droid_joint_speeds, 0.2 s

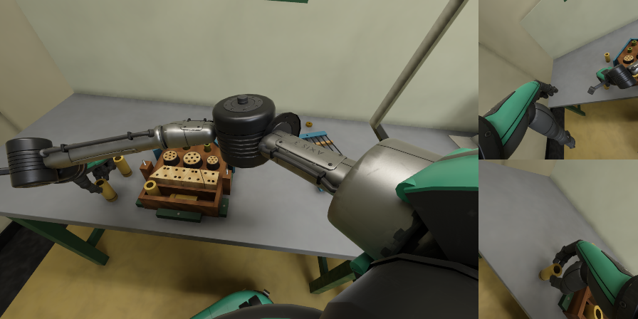R joints 83 -5 -93 70 42 -85 93, 532 132 76, 0 1 -100, 97 -24 0, 23, tips 15 29 124, 23 67 125, 6 66 125, -10 40 59, -21 40 53. L joints 107 85 -61 117 94 -91 24, 410 331 396, 0 0 -100, -99 16 0, 96, tips 15 12 123, 21 -106 124, 4 -106 125, -13 -107 122, -28 -104 102. Torso joints 272. Base. Head -28 43. Camera 114 -38 505, 58 -34 -74, -46 -88 4

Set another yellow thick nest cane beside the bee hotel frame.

[0.04, 0.01, 0.05, 0.03, 0.03, -0.05, -0.03, 0.92, 0.000, 0.000, 0.000, 0.000, 0.000, 0.000, 0.000, 0.000, 0.000, 0.000, 0.004, -0.007, 0.000, 0.000, 0.000, 0.00, 0.00, 0.00, 0.00, 0.00, 0.00, 0.00, 0.00, 0.000, 0.000, 0.000, 0.000, 0.000, 0.000, 0.000, 0.000, 0.000, 0.000, 0.000, 0.000, 0.000, 0.000, 0.000, 0.000, 0.000, 0.000, 0.00, 0.00, 0.00]
